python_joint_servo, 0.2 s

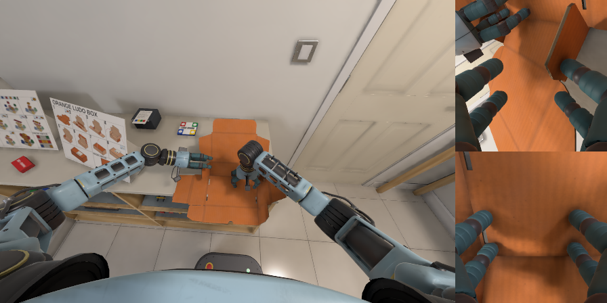R joints 36 13 -55 84 36 -96 -40, 447 -49 817, 0 0 -100, -2 100 0, 70, tips 19 -43 131, 19 43 131, -19 46 131, -19 -43 131. L joints 35 54 -60 90 126 -42 -114, 488 126 895, 21 -86 -47, 38 52 -77, 52, tips 19 35 131, 19 -34 131, -19 -33 131, -19 33 131. Torso joints 753. Base. Head 4 52. Camera 124 7 1446, 62 4 -78, 7 -100 0
right.servo_j([0.628, 0.231, -0.968, 1.465, 0.633, -1.668, -0.701])
right.gripper.move(0.070)
right.move_thumb(0.019, -0.043, 0.131)
right.move_index(0.019, 0.043, 0.131)
right.move_middle(-0.019, 0.046, 0.131)
right.move_ring(-0.019, -0.043, 0.131)
left.servo_j([0.610, 0.942, -1.045, 1.564, 2.200, -0.738, -1.982])
left.gripper.move(0.052)
left.move_thumb(0.019, 0.035, 0.131)
left.move_index(0.019, -0.034, 0.131)
left.move_middle(-0.019, -0.033, 0.131)
left.move_ring(-0.019, 0.033, 0.131)
torso.move(0.753)
base.move(0.000, 0.000, 0.000)
head.move(0.069, 0.902)

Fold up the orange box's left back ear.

right.servo_j([0.617, 0.231, -0.973, 1.444, 0.628, -1.640, -0.708])
right.gripper.move(0.071)
right.move_thumb(0.019, -0.042, 0.131)
right.move_index(0.019, 0.045, 0.131)
right.move_middle(-0.019, 0.044, 0.131)
left.servo_j([0.553, 0.896, -1.020, 1.614, 2.189, -0.631, -2.034])
left.gripper.move(0.049)
left.move_thumb(0.019, 0.032, 0.131)
torso.move(0.752)
